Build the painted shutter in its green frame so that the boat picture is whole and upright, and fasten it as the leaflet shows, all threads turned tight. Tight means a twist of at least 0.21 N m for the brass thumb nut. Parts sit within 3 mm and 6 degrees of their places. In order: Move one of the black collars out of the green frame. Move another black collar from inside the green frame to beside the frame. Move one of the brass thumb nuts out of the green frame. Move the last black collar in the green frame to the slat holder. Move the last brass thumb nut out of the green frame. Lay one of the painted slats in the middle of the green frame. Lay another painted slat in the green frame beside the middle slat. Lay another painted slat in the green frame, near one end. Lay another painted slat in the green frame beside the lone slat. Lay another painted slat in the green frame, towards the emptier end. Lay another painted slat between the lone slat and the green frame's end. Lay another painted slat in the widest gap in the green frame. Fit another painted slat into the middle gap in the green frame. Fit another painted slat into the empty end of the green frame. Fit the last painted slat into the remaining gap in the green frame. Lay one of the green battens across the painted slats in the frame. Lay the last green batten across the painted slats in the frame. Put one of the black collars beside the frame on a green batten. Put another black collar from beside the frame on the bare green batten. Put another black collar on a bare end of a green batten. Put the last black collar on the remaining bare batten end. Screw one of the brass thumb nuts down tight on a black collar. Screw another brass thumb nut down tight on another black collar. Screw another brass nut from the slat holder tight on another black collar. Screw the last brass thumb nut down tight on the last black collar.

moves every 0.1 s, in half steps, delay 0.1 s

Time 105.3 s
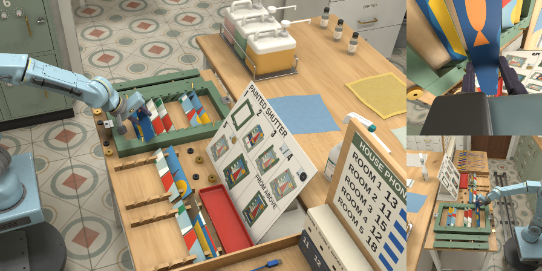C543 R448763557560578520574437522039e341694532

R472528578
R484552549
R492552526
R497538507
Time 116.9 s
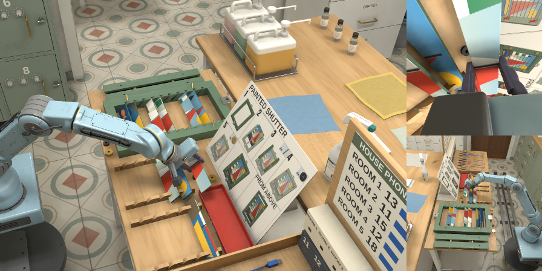C543 R494772508559578520574437525039e384719508

R493498608
R495500608
R496500610
R496500610
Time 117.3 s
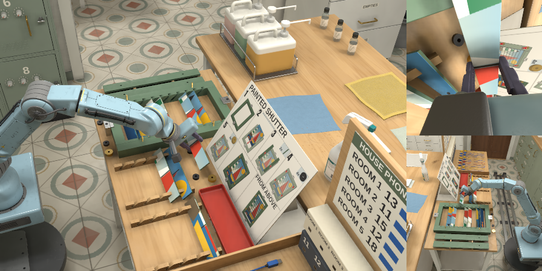C543 R493772533559578521574437523039e383715520

R496500610500502500500
R495500608
R495500608502500498500
R496500610
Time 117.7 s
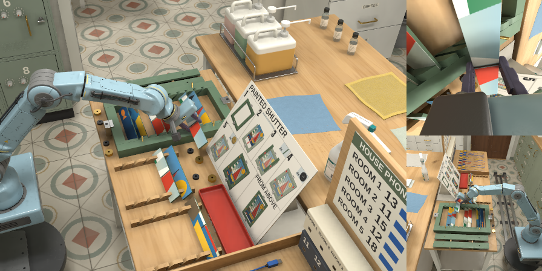C543 R492772560560578521574437522039e382715537

R496502610500502500500
R495506604500502500500
R495510592
R497512565e502512546
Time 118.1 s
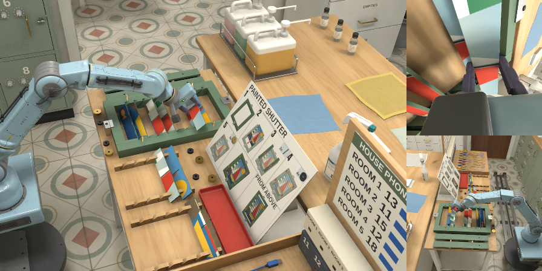C543 R491773581560577520574437522039e383716547

R498510539
R501506516502500500500
hold
hold
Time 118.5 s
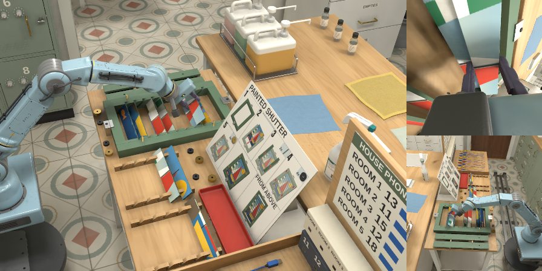C543 R491775588560577521574436521039e383718554

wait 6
R500498500
hold
hold
R500500502
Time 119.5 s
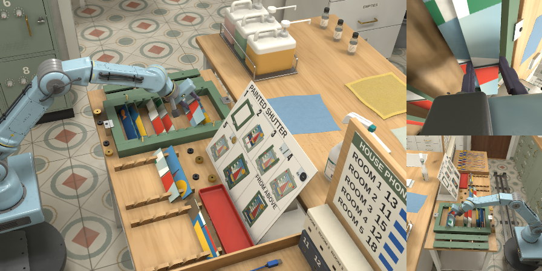C543 R491775588560577521574436521039e383718554

hold
hold
R499504496
R497510494500502498500
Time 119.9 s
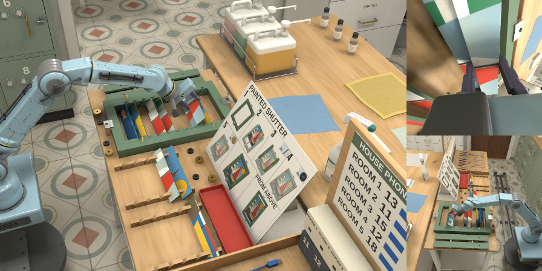C543 R491775588560577521574436521039e383718554

R497512492
R497508492
R494508491
R493510495500498500500
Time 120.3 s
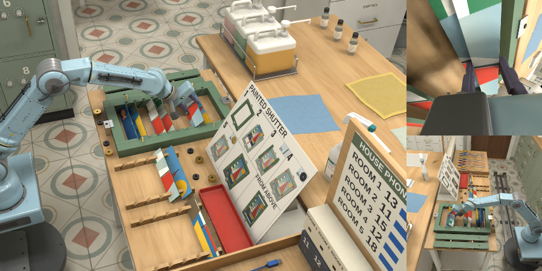C543 R490777587561577520574436521039e383718554

R491510495500496500500
R487512496498496500500
R487514496496496501500
R485512496496496501500
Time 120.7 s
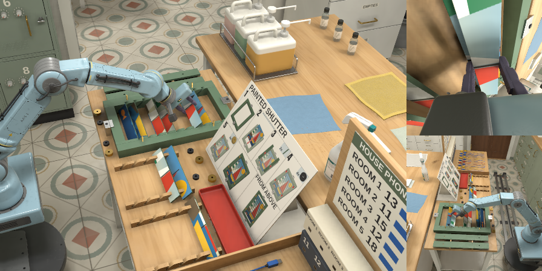C543 R487779586561577521573436523039e381716552

R489510498
hold
hold
R500500500500500500518
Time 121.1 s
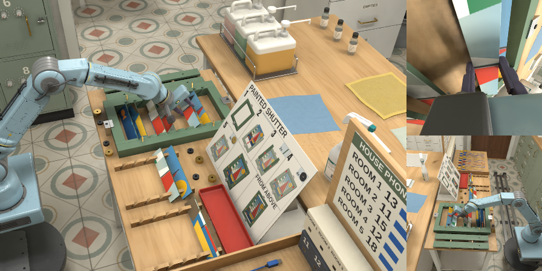C543 R486780585560577521573436525039e380715552

hold
hold
hold
hold
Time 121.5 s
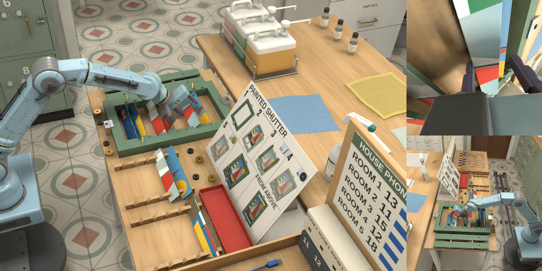C543 R486780585560577521573436525057e380715552

R491506497499500504500
R481512493496500511500
R476512492493500519500
R479508493490500526500
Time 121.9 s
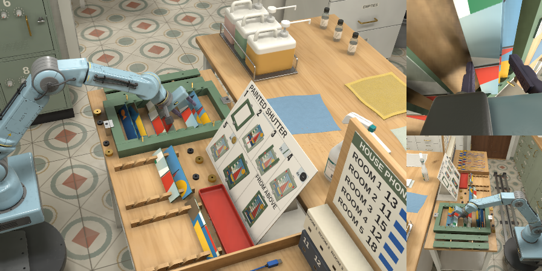C543 R482782584554582518578443527057e380715552

R481498493490500526500
R481488493491500522500
R481472493494500513500
R481460493499500506500
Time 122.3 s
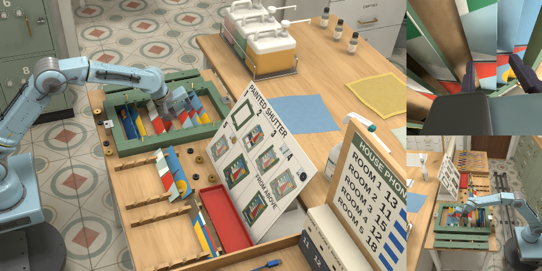C543 R479780583541590513585457530057e381716553

R480456467
R482460430
R483472408
R484486401
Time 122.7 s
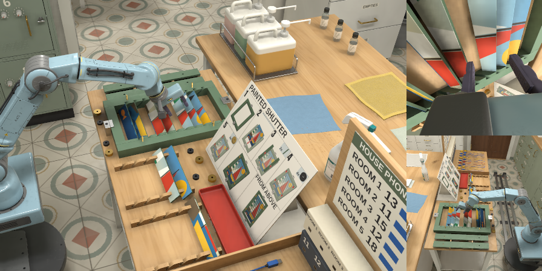C543 R474771572540591513586458530057e376711548

R483494397
R484496399
R484500399
R483502397
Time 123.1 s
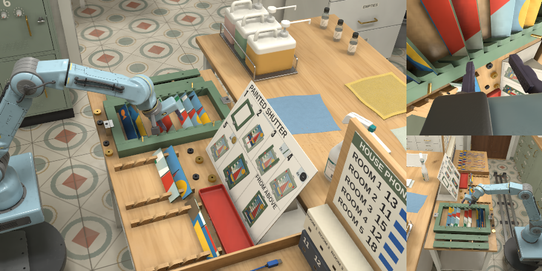C543 R471770550540591513586458530057e371706537

R483500397
R483500397
R483504397e491496467
R484508399
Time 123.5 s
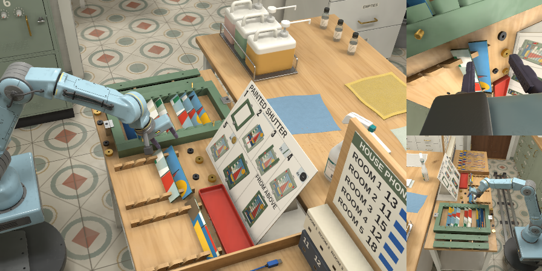C543 R466770524540591513586458530057e367704525

R485520407
R488534415
R492538437
R494532461
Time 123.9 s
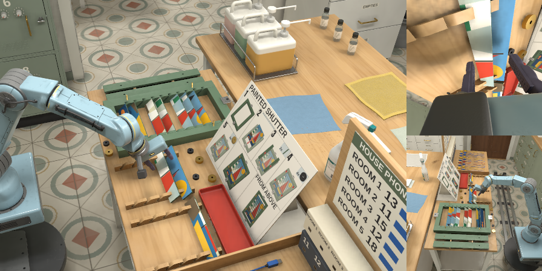C543 R464777506540591513586458530057e367705518

R497518484
R499506494
hold
hold
hold
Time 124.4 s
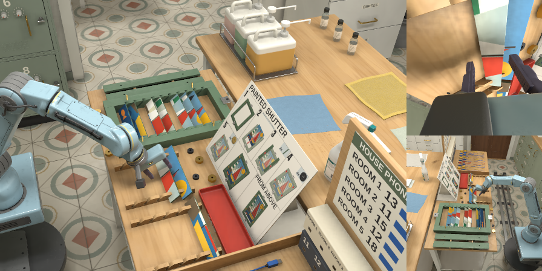C543 R463779504540591513586458530057e368705516

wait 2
R511510504
R519520507500498500500
R519522507
R513512504
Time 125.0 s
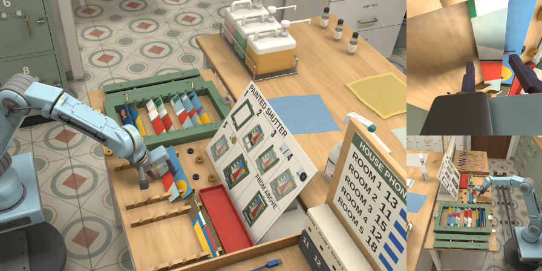C543 R466782505539591514586458531057e371707516

R509506505
R507504503
R509502503
R511500502500500498500
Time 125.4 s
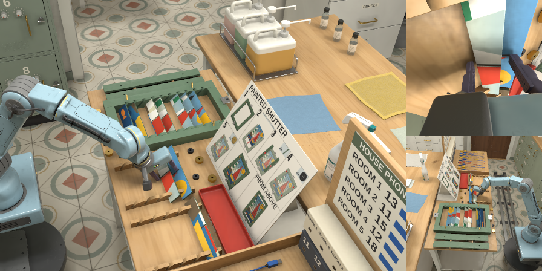C543 R468783505539591514586458531057e373709516

R511498504502500488500
R511498506507500479500
R511498504508500476500
R512498502507500479500
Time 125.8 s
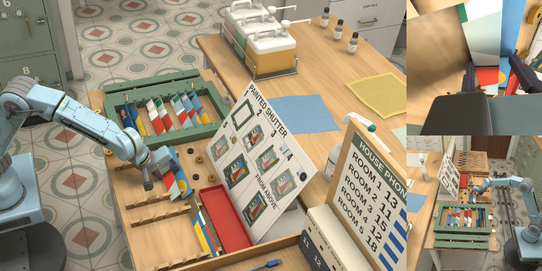C543 R470783506551585517580447529057e371708514

R508498501504500487500
hold
hold
hold
R500500500502500500460
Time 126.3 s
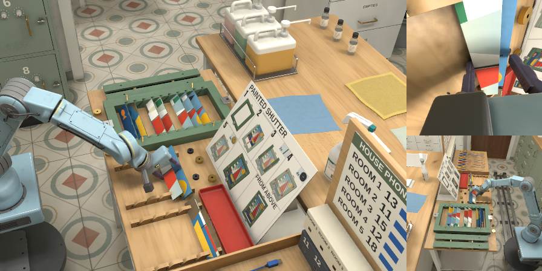C543 R471782507555581518576442528057e370707512

R500500500502500500460
R500500500500500500460
R500500502500500500460
R500500500500500500490
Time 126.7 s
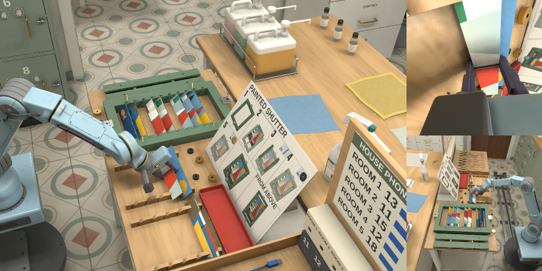C543 R471782507555581519576441527039e370707512

R500500500500500500490
R507496503500500500490
R517486507500500498500
R524472510501500496500
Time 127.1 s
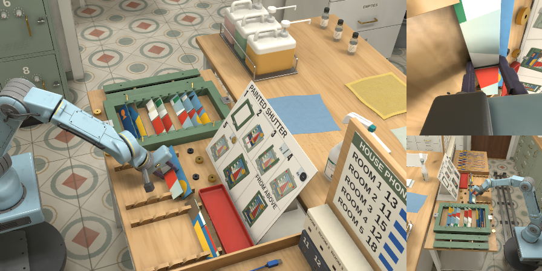C543 R473781507556581519576441527039e370708512

R521458507503500493500
R516456526503500493500
R510468563
R507482592502502498500
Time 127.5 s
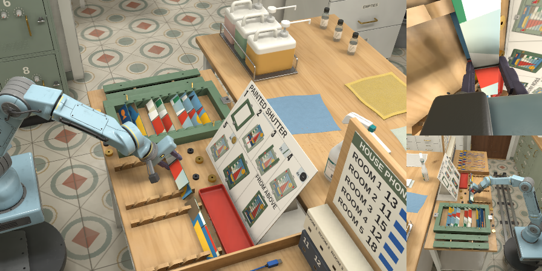C543 R477773515559578520574438526039e370707516

R506490596
R507496594
R508500596
R508500598502502500500
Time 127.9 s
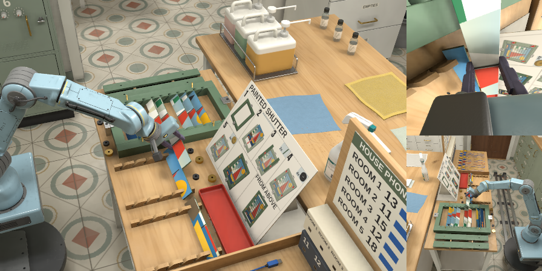C543 R478772533559578520574437525039e370706523

R508500596
R508500598
R506500596e508508560
R508500596502502500500
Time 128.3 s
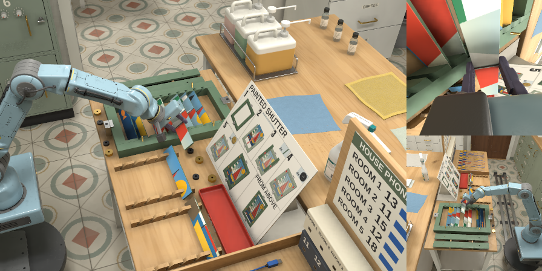C543 R480772557560578520574437524039e372707538

R508500598
R507504594
R507510590502502500500
R506512574
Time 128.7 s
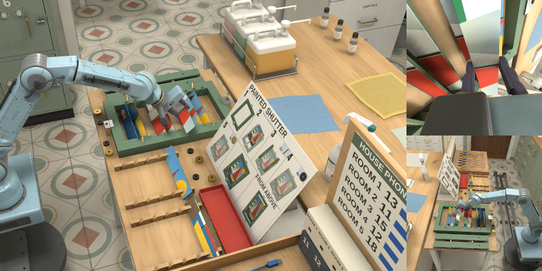C543 R482773578560577521574437522039e374711550

R504514550
R500508526
hold
R500500502
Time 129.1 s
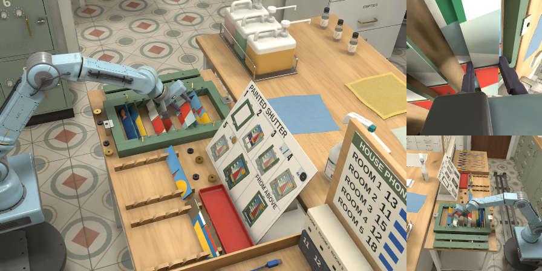C543 R482775586560577521574436522039e376713555

hold
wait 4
R499504496
R499508492502502500500
R498508490
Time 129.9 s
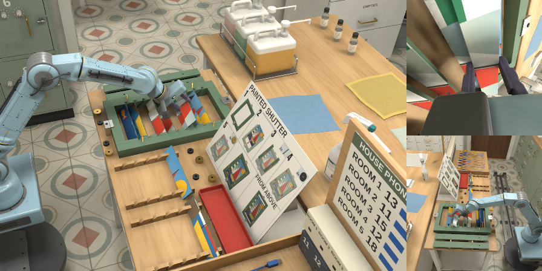C543 R482775585560577521574436521039e376712554

R496508490
R493508493
R491510493500498500500
R489512494498496498500
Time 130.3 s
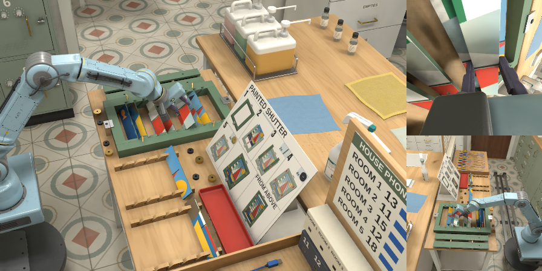C543 R481777584561577521574436521039e375711553

R487512496496496499500
R487512496
R487510496498498500500
R491508497
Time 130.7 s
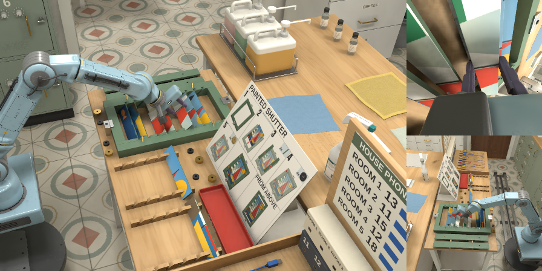C543 R478779583561577521573436524039e373710552

hold
R500500500
hold
R500500500500500500518
hold
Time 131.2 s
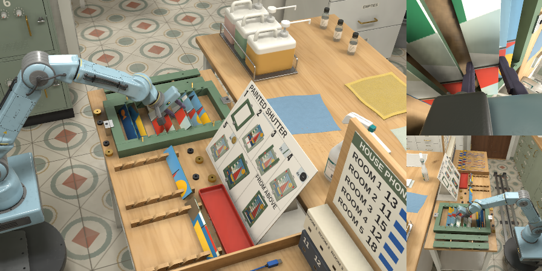C543 R478780583561577521573436525039e373710552

hold
hold
R500500500498500502500
R496500499494500515500
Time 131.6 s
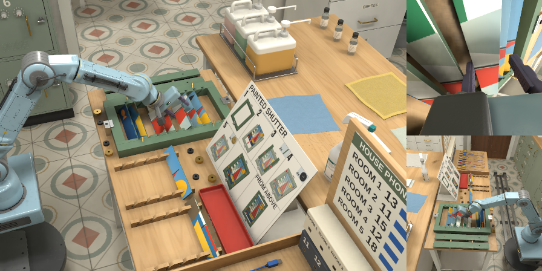C543 R478780583560577521573436525057e373710552

R494500499490500528500
R491494497489500530500
R489486496490498528500
R483466493495500517500
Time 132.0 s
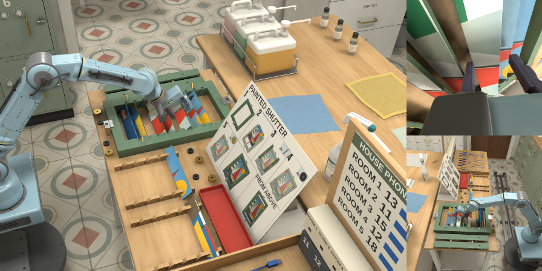C543 R476779582547587516582451529057e376713554

R479456485497500507500e480484499
R484466450
R495490410
R500500387
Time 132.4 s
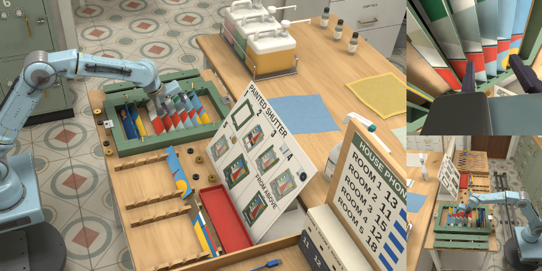C543 R473772574540591513585458531057e373709550

R500500391
R500500391
R500500389
R498500391
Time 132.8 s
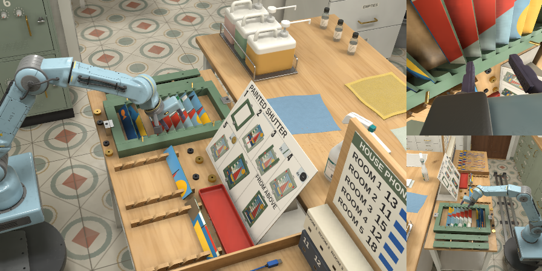C543 R473772550540591513585458531057e372707538

R500500391
R501504392
R500508391
R499516397
